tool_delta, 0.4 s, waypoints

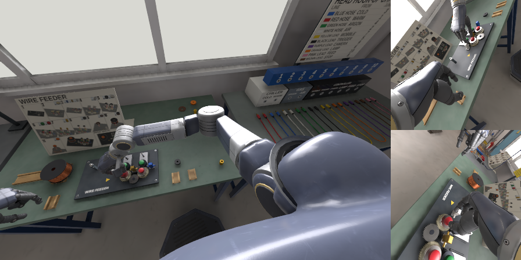R -341 568 212, 0 100 0, -98 0 -20, 17, tips 14 25 124, 15 70 125, 6 44 71, -10 40 65, -22 39 58. L -553 506 64, 1 100 1, -43 1 -90, 17, tips 15 -24 125, 16 -69 126, 7 -43 74, -10 -41 66, -22 -39 59. Base. Head -26 52. Camera 637, 0 78 62, 100 0 0

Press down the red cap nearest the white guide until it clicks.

R500511513500500500499t500500500i500500500m500500503r500500501l500500501 L500500500500500500499t500500500i500500500m500500500r500500500l500500500 B500500500 E500500
